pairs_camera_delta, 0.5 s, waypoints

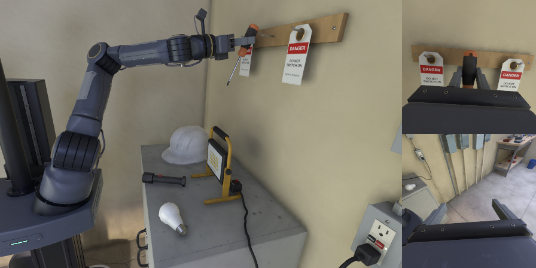R -743 55 184, 78 58 -21, -42 25 -87, 110. L 150 -300 656, 95 -23 24, 30 34 -89, 31. Camera 1361, 5 -94 -34

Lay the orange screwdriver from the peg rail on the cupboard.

R: position x=-1 y=+0 z=+0 | L: position x=-95 y=+81 z=+44 rotation rx=-7.6 ry=-8.2 rz=+26.3 grip=-31
